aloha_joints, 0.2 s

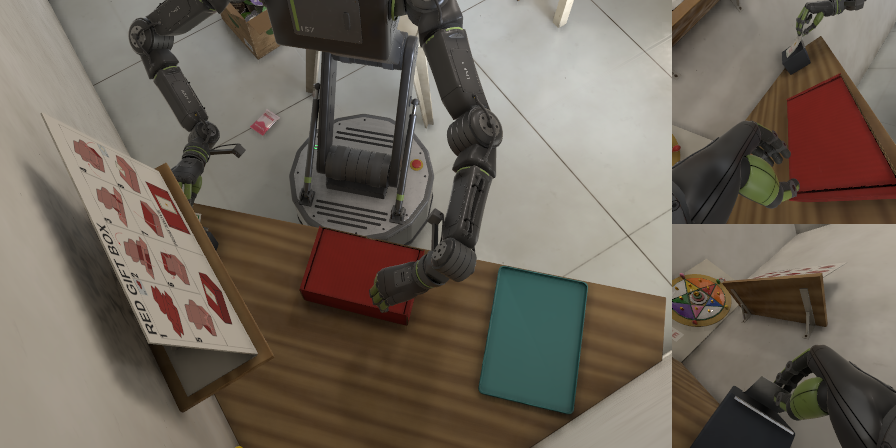R joints 20 56 -56 107 -76 -50 125, 542 -251 952, 91 8 -40, 40 4 92, 0, tips 15 41 124, 24 53 125, 6 52 125, -10 41 59, -21 40 53. L joints 74 31 -49 41 92 -85 -69, 625 273 980, 0 -1 -100, -32 95 -1, 30, tips 15 -24 125, 21 -69 126, 4 -69 125, -12 -70 122, -27 -72 109. Torso joints 448. Base. Camera 1045 382 2315, -37 -18 -91, -25 96 -9
[1.286, 0.549, -0.860, 0.712, 1.602, -1.483, -1.199, 0.31, 0.015, -0.024, 0.125, 0.021, -0.069, 0.126, 0.004, -0.069, 0.125, -0.012, -0.070, 0.122, -0.027, -0.072, 0.109, 0.351, 0.972, -0.978, 1.863, -1.323, -0.874, 2.183, 0.00, 0.015, 0.041, 0.124, 0.024, 0.053, 0.125, 0.006, 0.052, 0.125, -0.010, 0.041, 0.059, -0.021, 0.040, 0.053, 0.448, 0.000, 0.000, 0.000]

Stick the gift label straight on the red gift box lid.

[1.285, 0.549, -0.860, 0.713, 1.602, -1.483, -1.198, 0.31, 0.015, -0.024, 0.125, 0.021, -0.070, 0.125, 0.004, -0.069, 0.125, -0.012, -0.070, 0.122, -0.028, -0.072, 0.109, 0.363, 1.004, -0.948, 1.933, -1.250, -0.863, 2.119, 0.00, 0.015, 0.046, 0.122, 0.023, 0.049, 0.124, 0.006, 0.049, 0.124, -0.010, 0.040, 0.059, -0.021, 0.040, 0.054, 0.448, 0.000, 0.000, 0.000]
